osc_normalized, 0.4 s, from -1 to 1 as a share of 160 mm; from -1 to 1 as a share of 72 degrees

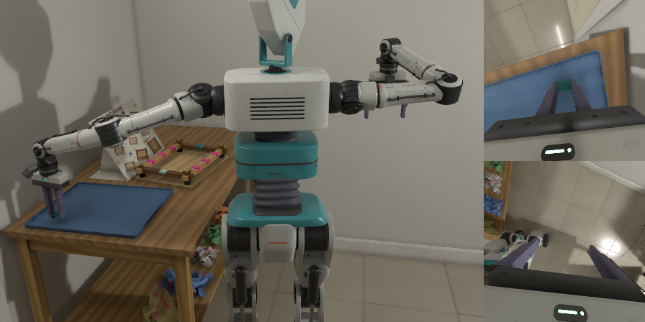R 310 -429 1077, 0 0 -100, 0 -100 0, 128. L 55 801 799, 1 1 -100, 35 94 1, 33. Base. Camera -1491 62 1623, 93 3 -38, 2 -100 -3

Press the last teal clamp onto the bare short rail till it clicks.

[0.000, 0.000, 0.000, 0.000, 0.000, 0.000, -1.00, 0.261, -0.247, 0.195, 0.000, 0.003, -0.151, 0.63, 0.000, 0.000, 0.000]
